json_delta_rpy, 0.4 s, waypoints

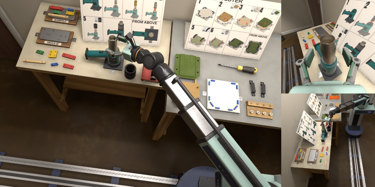R 699 -607 967, 82 -46 -34, -49 -87 0, 80. Base. Camera 566 11 1860, -2 -40 -92, -99 -12 7

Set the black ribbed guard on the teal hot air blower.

{"arm": {"position": {"x": -35.1, "y": 20.2, "z": 10.1}, "rotation": {"roll": -15.5, "pitch": 20.2, "yaw": 6.7}}, "base": {"forward": -0.1, "left": 0.0, "turn_left": 0.0}}
